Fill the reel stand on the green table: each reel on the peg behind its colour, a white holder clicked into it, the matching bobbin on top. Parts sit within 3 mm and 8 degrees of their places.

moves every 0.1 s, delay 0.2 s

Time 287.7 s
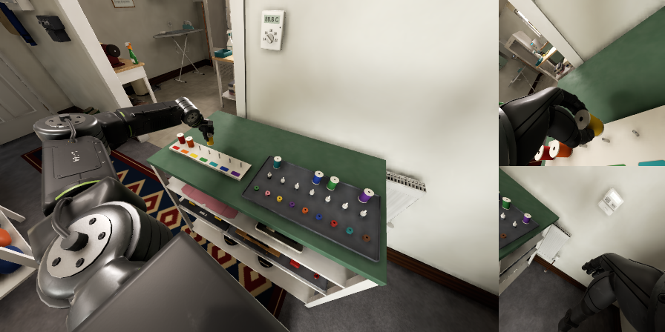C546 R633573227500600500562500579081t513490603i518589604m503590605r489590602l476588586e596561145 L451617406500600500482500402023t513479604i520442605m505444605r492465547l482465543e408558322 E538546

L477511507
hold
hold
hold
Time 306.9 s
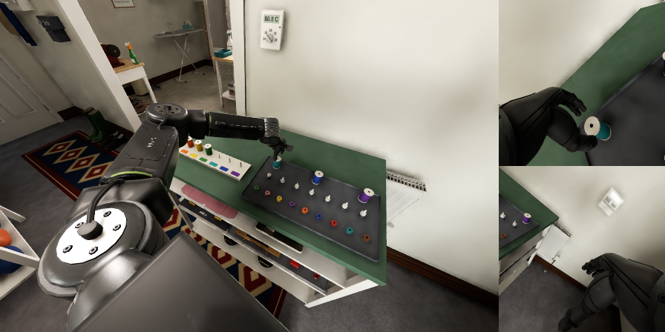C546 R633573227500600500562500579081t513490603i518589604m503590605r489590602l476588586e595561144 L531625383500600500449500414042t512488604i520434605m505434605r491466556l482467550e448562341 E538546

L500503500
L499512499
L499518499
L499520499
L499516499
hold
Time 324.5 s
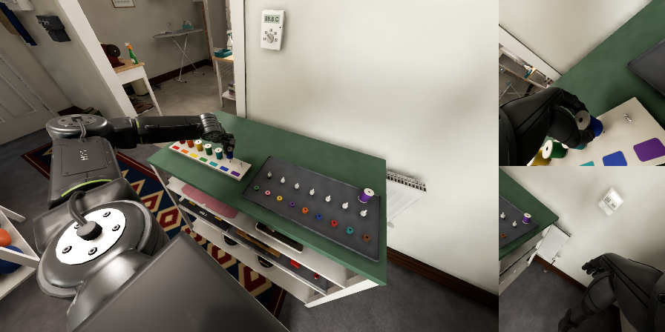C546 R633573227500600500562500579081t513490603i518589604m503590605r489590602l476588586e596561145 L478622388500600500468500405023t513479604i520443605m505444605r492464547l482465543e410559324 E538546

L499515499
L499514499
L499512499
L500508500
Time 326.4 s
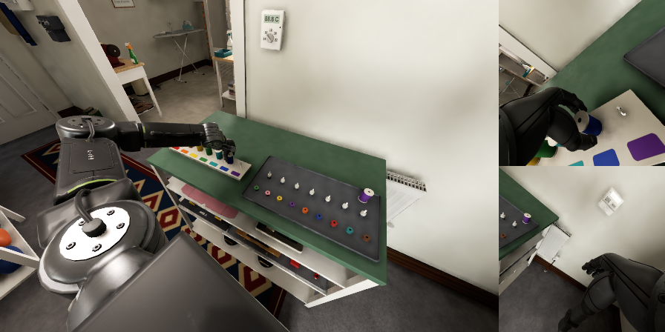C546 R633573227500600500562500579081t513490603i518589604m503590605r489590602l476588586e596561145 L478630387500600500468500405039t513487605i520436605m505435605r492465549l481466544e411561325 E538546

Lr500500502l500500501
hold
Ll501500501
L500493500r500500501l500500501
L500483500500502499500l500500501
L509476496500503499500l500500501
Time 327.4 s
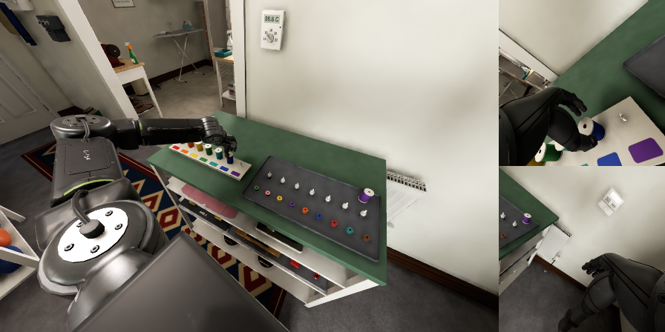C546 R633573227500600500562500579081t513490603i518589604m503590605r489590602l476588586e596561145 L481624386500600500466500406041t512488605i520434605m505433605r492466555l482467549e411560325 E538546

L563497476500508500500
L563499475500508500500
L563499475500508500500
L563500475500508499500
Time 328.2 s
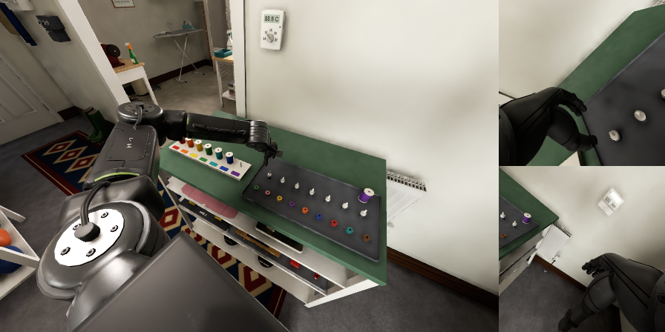C546 R633573227500600500562500579081t513490603i518589604m503590605r489590602l476588586e596561145 L523620371500600500449500414041t512488605i520434605m505433605r492466555l482467550e437560339 E538546

L563499475500508499500e558501506
Re501502500 L563499476500508499500
L562498476500508499500
L562498476501508499500
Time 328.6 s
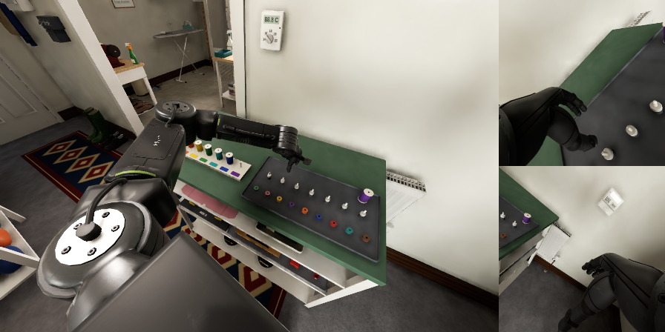C546 R633573227500600500562500579081t513490603i518589604m503590605r489590602l476588586e596561145 L545621362500600500440499420041t512488605i520434605m505433605r492466555l482467550e456560343 E538546

L562499476501508499500
L562499476501508499500
L562500476500508499500
L562500476500508499500e559505477
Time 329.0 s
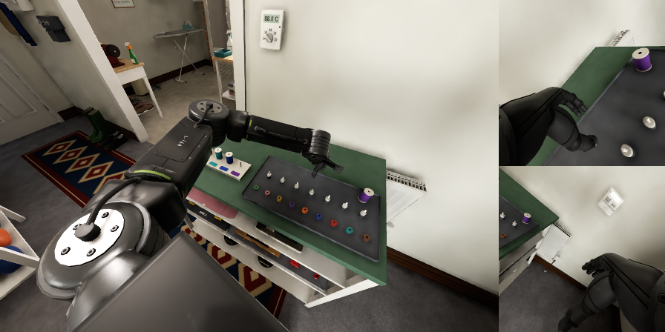C546 R633573227500600500562500579081t513490603i518589604m503590605r489590602l476588586e595561145 L567620354500600500433500426041t512488605i520434605m505433605r492466555l482467550e476560341 E538546

L562499476500508499500
L560500477501508499500
L557502478501508499500
L548506482501506499500
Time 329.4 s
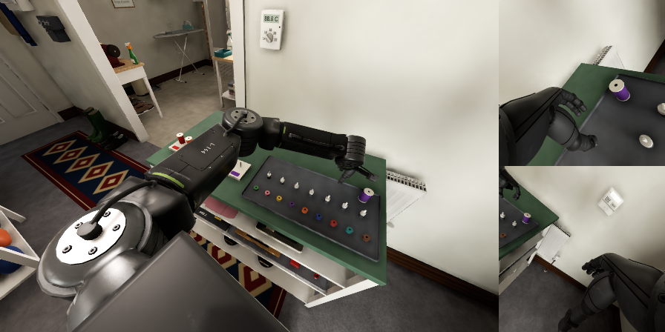C546 R632573227500600500562500579081t513490603i518589604m503590605r489590602l476588586e595561144 L588620345499600499426499433041t512488605i520434605m505433605r492466555l482467550e496562333 E538546

L535510487501505499500
L520511492
L508507497
hold
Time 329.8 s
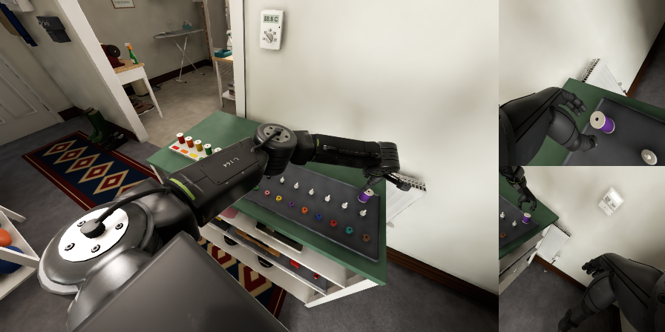C546 R632573227500600500562500579081t513490603i518589604m503590605r489590602l476588586e595561145 L606622339499600500421499439041t512488605i520434605m505433605r492466555l482467550e513566321 E538546

L498500501500500499500
hold
hold
L499508500
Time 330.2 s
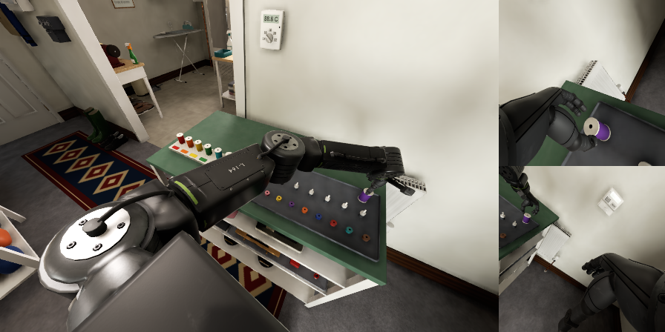C546 R632573227500600500562500579081t513490603i518589604m503590605r489590602l476588586e595561145 L609624338500600500420500440041t512488605i520434605m505433605r492466555l482467550e515568318 E538546

L498516500e502516494
L498521500e503519492
L498519500
L498512500
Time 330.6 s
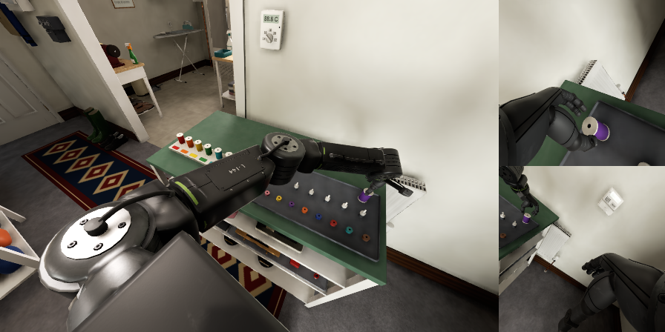C546 R632573227500600500562500579081t513490603i518589604m503590605r489590602l476588586e595561145 L609626338500600500420500440041t512488605i520434605m505433605r492466555l482467550e515569318 E538546

hold
hold
hold
hold
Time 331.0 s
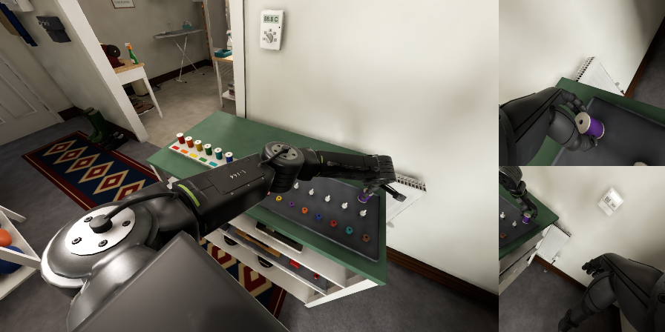C546 R632573227500600500562500579081t513490603i518589604m503590605r489590602l476588586e595561145 L609632338500600500420500440041t512488605i520434605m505433605r492466555l482467550e516574316 E538546

hold
L498499500
L497499500
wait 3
Lt500497500i500503500m500503500
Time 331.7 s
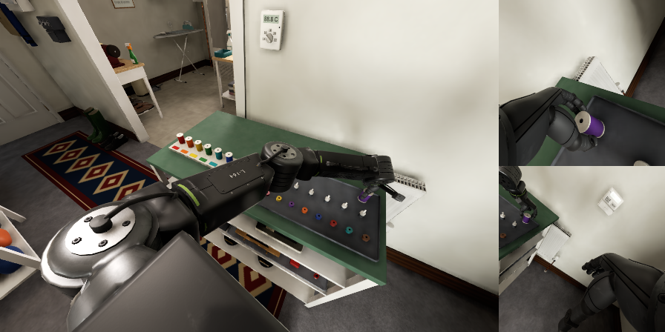C546 R632573227500600500562500579081t513490603i518589604m503590605r489590602l476588586e595561145 L609632338500600500420500440041t512488605i520434605m505433605r492466555l482467550e515574317 E538546

Lt500495500i500505500m500505500
Lt500495500i500505500
Lt500495500i500505500m500505500
Lt500495500i500505500m500505500
Lt500496500i500505500m500505500
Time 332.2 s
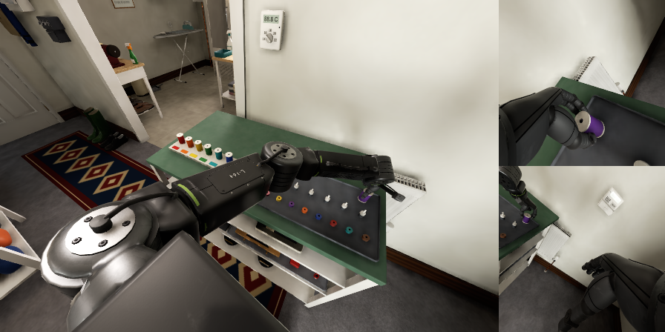C546 R632573227500600500562500579081t513490603i518589604m503590605r489590602l476588586e595561145 L609632338500600500420500440033t513484605i520439605m505438605r492466555l482467550e515574317 E538546

Lt500495500i500505500m500505500
Lt500501500i499500500m500505500
Lt501493498i499503499m500502499
Lt501485496i499506498m500504498r500500498l500500498
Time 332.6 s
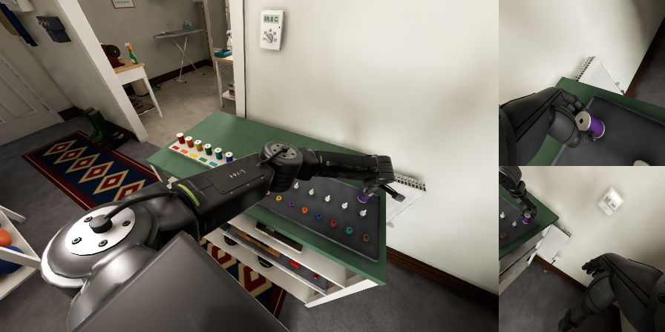C546 R632573227500600500562500579081t513490603i518589604m503590605r489590602l476588586e595561145 L609632338500600500420500440026t512482605i521442606m505442605r492466555l482467550e515574317 E538546

L498498500i499507498l501500498
L498489500500499500500m500505498r500500497
L497478500500498500500i499508498l501499498
L489467502500496500500r500500498
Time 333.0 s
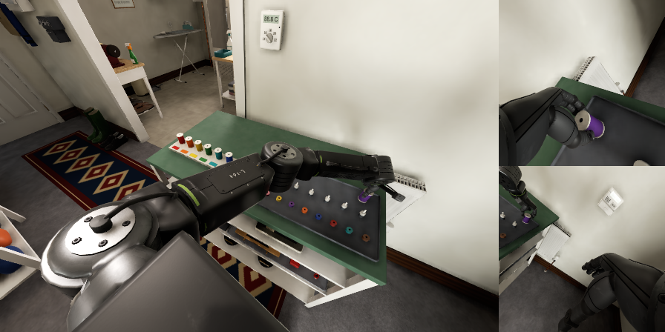C546 R632573227500600500562500579081t513490603i518589604m503590605r489590602l476588586e595561145 L608632338500600500420500440024t512480604i520442605m505443605r492466554l482467548e515574317 E538546

L478462507500494500500t502488497r500500498l500500498
L461469513500493500500t502487497m500506498r500500498l500500498
L446481519500493500500t503485497i499509498m500507498r500500498
L437492522499492500500t503483496r500500498l500500498e445494537
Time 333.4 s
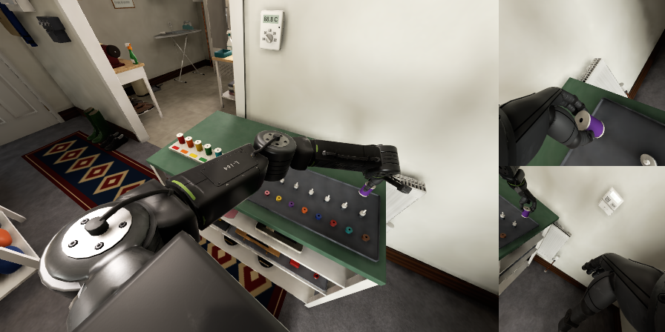C546 R632573227500600500562500579081t513490603i518589604m503590605r489590602l476588586e595561145 L604621339500600500423500436024t512480604i520443605m505443605r492466551l483466546e511569321 E538546

L433497523499492500500t503482495i498510497m500508497r500500498e441493533
L433499522499492501500t502482495l500499499
L433500522499492501500r499499499l500499499
L433500522499492501500
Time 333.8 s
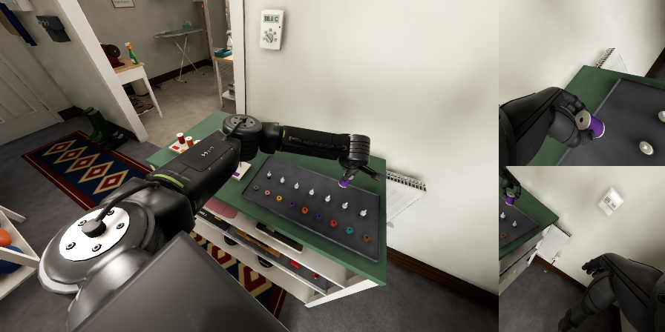C546 R632573227500600500562500579081t513490603i518589604m503590605r489590602l476588586e595561144 L584618347501600501429501429023t513479604i520443605m505444605r492466549l482466544e494566334 E538546

L433500522499492501500
L433500523500492501500e442497508
Re501501502 L434500523500492501500r500499499e442495505
L434500523500492501500e443494501
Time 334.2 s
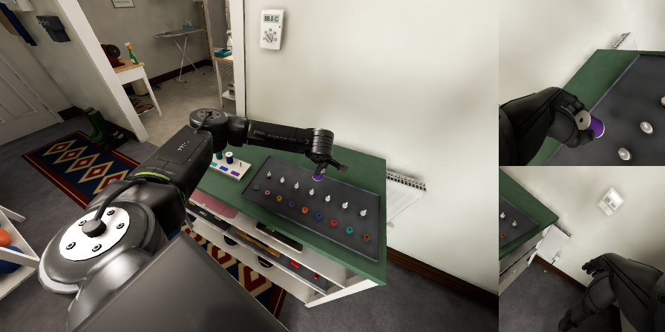C546 R633573227500600500562500579081t513490603i518589604m503590605r489590602l476588586e595561145 L562618354501600500436501423023t513479604i520443605m505444605r491466548l482465543e473565341 E538546

L434501522499492501500e442497497
L433500523499492501500e442497493
L433500523499492500500e443496489
L433500523500492500500e445496486
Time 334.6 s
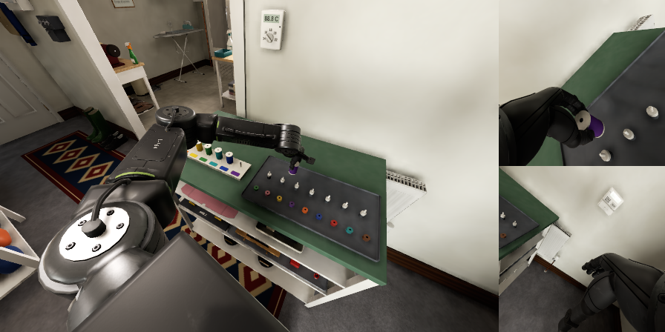C546 R633573227500600500562500579081t513490603i518589604m503590605r489590602l476588586e596562145 L540618362501600501444501417023t513479604i520443605m505444605r492465547l482465543e453564342 E538546

L434500522500492500500e447494483
L434500522500492501500
L435500522499492501500
L438501521499493501500
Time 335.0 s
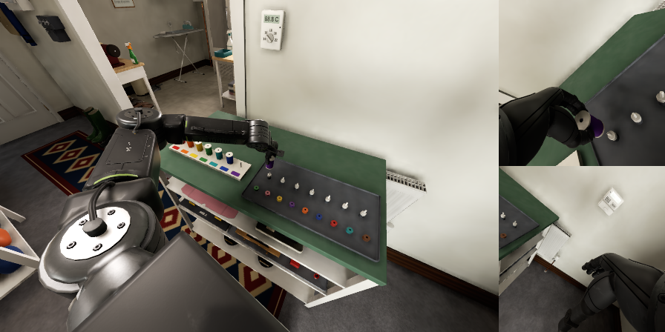C546 R633573227500600500562500579081t513490603i518589604m503590605r489590602l476588586e596561145 L518618371501600501452501412023t513479604i520443605m505444605r492465547l482465543e434563338 E538546

L443502519500493500500
L454504515500494500500
L466506510
L481505506500498501500
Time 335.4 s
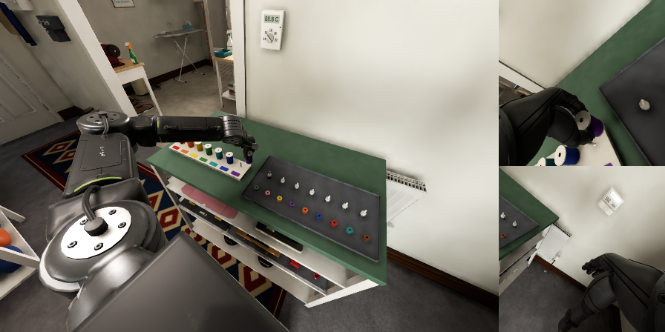C546 R633573227500600500562500579081t513490603i518589604m503590605r489590602l476588586e596561145 L497619378501600500460500409023t513479604i520443605m505444605r492465547l482465543e419561330 E538546

Lt501488497i499507498m500505498r500499499
L497500500l500499500
hold
hold
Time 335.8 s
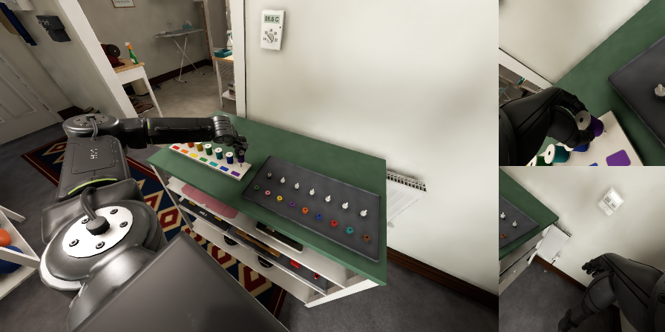C546 R633573227500600500562500579081t513490603i518589604m503590605r489590602l476588586e596561145 L491620380500600500462500408024t513480604i520443605m505444605r492464547l482465543e414561327 E538546

hold
hold
L501500500
hold
L501500499
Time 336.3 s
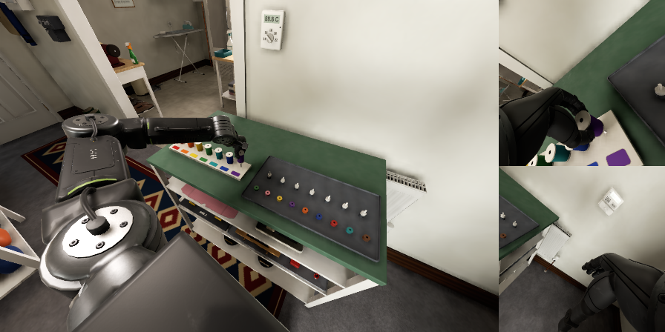C546 R633573227500600500562500579081t513490603i518589604m503590605r489590602l476588586e596561145 L490620380500600500462500407024t512480604i520443605m505444605r492464547l482464543e414561327 E538546

hold
hold
hold
L499501499
L498504499
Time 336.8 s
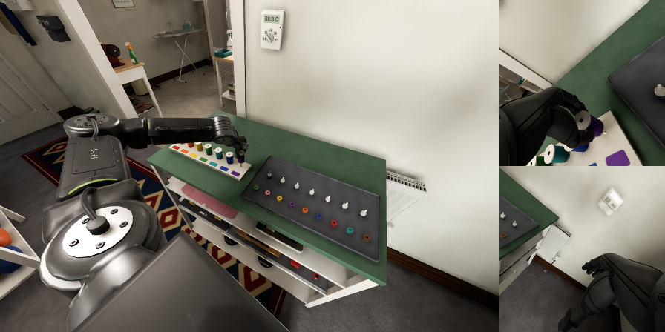C546 R633573227500600500562500579081t513490603i518589604m503590605r489590602l476588586e596561145 L491621380500600500462500408024t512480604i520443605m505444605r492464547l482464543e414561327 E538546

L498506499
L498508499
L499511499
L500513499
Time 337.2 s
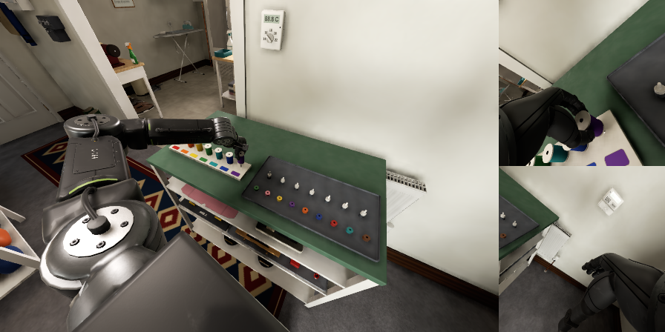C546 R633573227500600500562500579081t513490603i518589604m503590605r489590602l476588586e596561145 L490622380500600500462500408024t512480604i520443605m505444605r492464547l482464543e414561327 E538546

L500515499
L500514499
L499512499
L499508500
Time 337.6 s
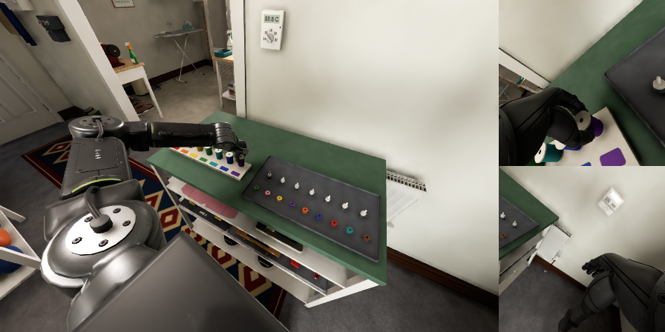C546 R633573227500600500562500579081t513490603i518589604m503590605r489590602l476588586e596561145 L491627380500600500462500407024t512480604i520443605m505444605r492464547l482464543e415562328 E538546

hold
hold
Lt502486497
Lt502487497m500504499
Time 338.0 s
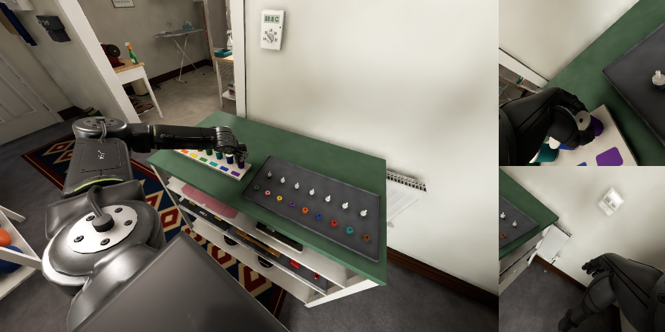C546 R633573227500600500562500579081t513490603i518589604m503590605r489590602l476588586e596561145 L490630380500600500462500408024t512480604i520443605m505444605r492464547l482464543e416563328 E538546

hold
Lt501490498i500506499
Lt500496500i500502500m500501500
L500500499t500501500i500499500m500499500
Lt500501500i499499500
Lt500502500i499498500m500498500
Lt500502500i500498500m500498500
Lt500506500i500494500m500493500r500501501l500501501
Lt500506500i500494500m500492500l500500502
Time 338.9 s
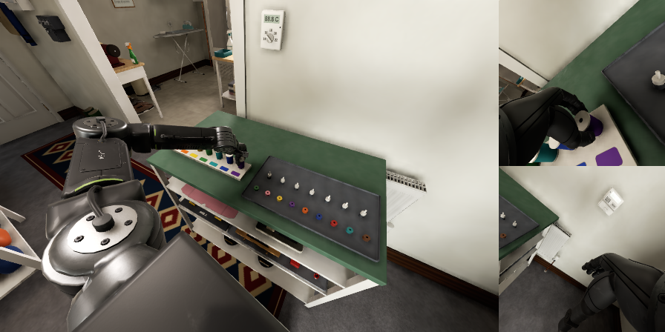C546 R633573227500600500562500579081t513490603i518589604m503590605r489590602l476588586e596561145 L491630380500600500462500407028t512482605i520441605m505442605r492464547l482464543e416563328 E538546

Li500495500r500502505l500501503
Lr500501504l501502505
Ll500501503
Li500499500r500500502l500500502
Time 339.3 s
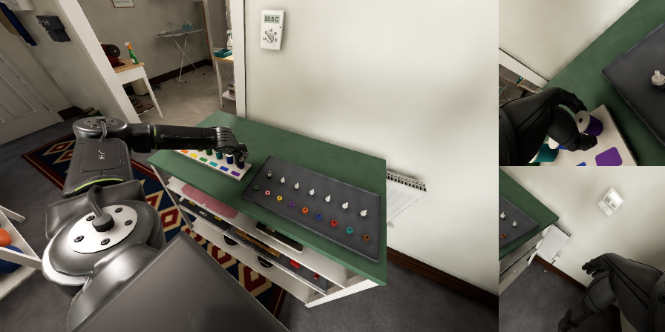C546 R633573227500600500562500579081t513490603i518589604m503590605r489590602l476588586e596561145 L491630380500600500462500408041t512488605i520435605m505434605r492466550l482465545e416563328 E538546

Lr500500502l500500501
hold
L499497500r500500502l500500501
L499488499l500500501
L499479499r500500502
L500473498l501501501
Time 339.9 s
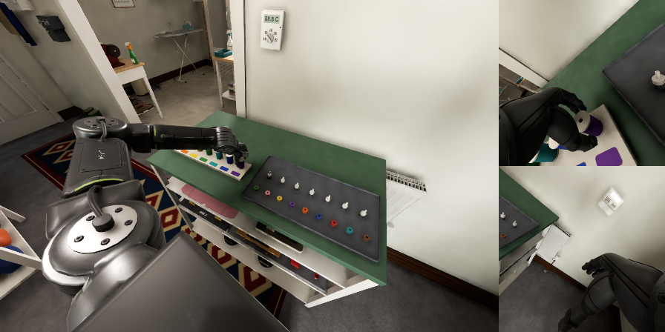C546 R633573227500600500562500579081t513490603i518589604m503590605r489590602l476588586e596561145 L491630380500600500462500408042t512488605i520434605m505433605r492466553l482466548e416563328 E538546

L501473498
L501481497
L500490498
hold
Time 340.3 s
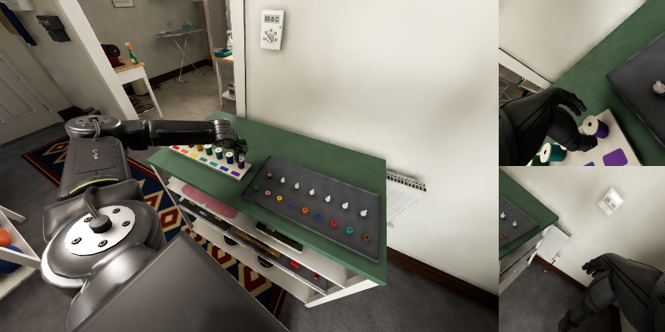C546 R633573227500600500562500579081t513490603i518589604m503590605r489590602l476588586e596561145 L491622380500600500462500408042t512488605i520434605m505433605r492466555l482467550e414561327 E538546

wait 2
Li500499500m500501500
Lt500505501i498493501m499508497
Lt500513501i496485501m499524482
Lt500519499i495482499m500528466
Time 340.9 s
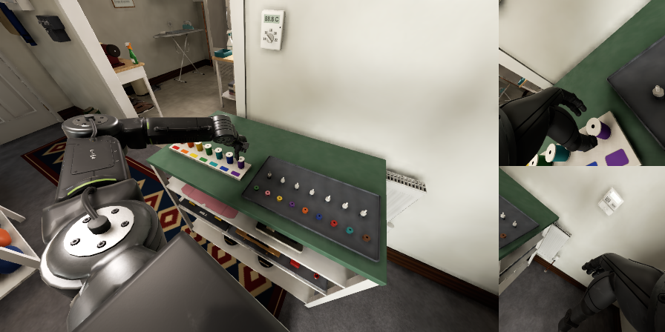C546 R633573227500600500562500579081t513490603i518589604m503590605r489590602l476588586e596561145 L491620379500600500462500407042t512488605i520433605m505433605r492466555l482467550e414561327 E538546

Lt501517497i495485497m500519467
Lm501508478
Lm501501490
Lt500502500m500501494
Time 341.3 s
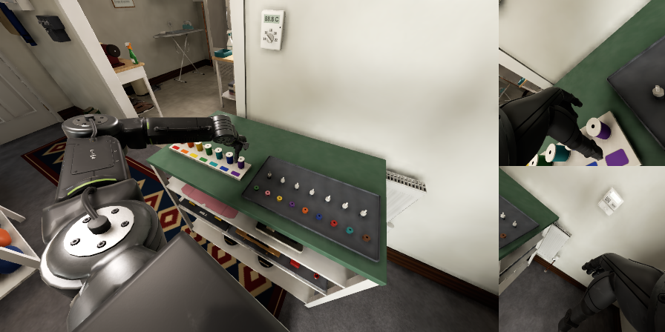C546 R633573227500600500562500579081t513490603i518589604m503590605r489590602l476588586e596561145 L491620379500600500462500407054t512505605i515415605m505462575r492466555l482467550e414561327 E538546

Lm500500496
L502499498t499489502i499510502
L510500495501501500500t500483502i500516502
L521500490501502499500t500485501i500517501
